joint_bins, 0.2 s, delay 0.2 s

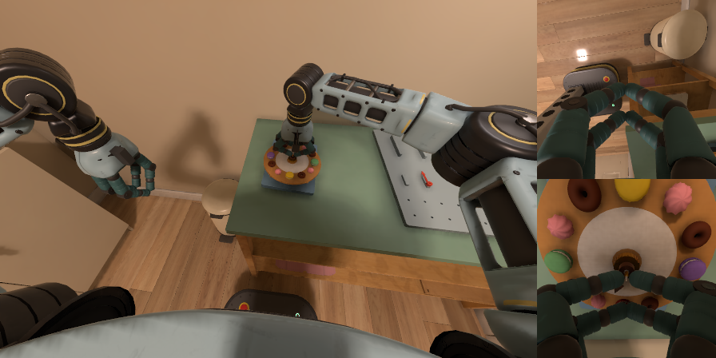R joints 97 15 -95 76 91 -85 -27, 542 -25 54, 13 0 -99, 3 100 0, 4, tips 19 -10 109, 19 10 109, -19 5 107, -19 -5 107. L joints 113 90 -91 134 -75 104 36, 323 316 127, 0 -1 -100, 98 -17 1, 0, tips 18 5 130, 19 -8 131, -19 -8 130, -19 6 130. Torso joints 562. Base. Camera 127 9 454, 60 6 -80, 11 -99 0

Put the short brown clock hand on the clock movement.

128 128 128 128 128 128 128 0 128 127 129 128 130 130 128 129 130 128 126 130 128 128 128 128 128 128 128 0 128 128 128 128 128 128 128 128 128 128 128 128 128 128 128 128
